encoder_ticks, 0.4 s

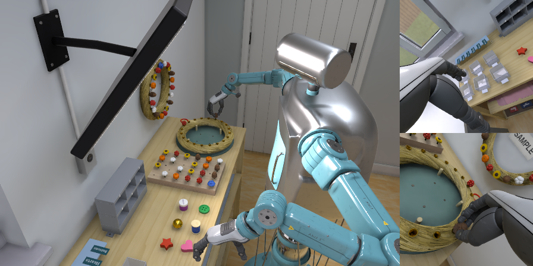R joints -10 70 5 63 109 -48 -57, 368 -640 64, 0 0 -100, 98 20 0, 14, tips 14 32 124, 25 59 125, 6 63 126. L joints -62 65 78 135 76 -69 22, 323 441 273, 0 0 -100, -100 0 0, 96, tips 15 12 123, 21 -106 124, 4 -106 125. Torso joints 382. Base. Camera 333 990 1026, 6 -83 -56, -100 -7 -1
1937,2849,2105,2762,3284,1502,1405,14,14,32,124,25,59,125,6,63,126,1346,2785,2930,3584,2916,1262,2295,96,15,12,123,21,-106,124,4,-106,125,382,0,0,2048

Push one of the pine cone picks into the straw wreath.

2021,2808,2055,2697,3262,1486,1362,0,18,59,114,22,47,120,5,48,120,1346,2792,2929,3586,2912,1260,2304,96,15,12,123,21,-106,124,4,-106,125,382,0,0,2048
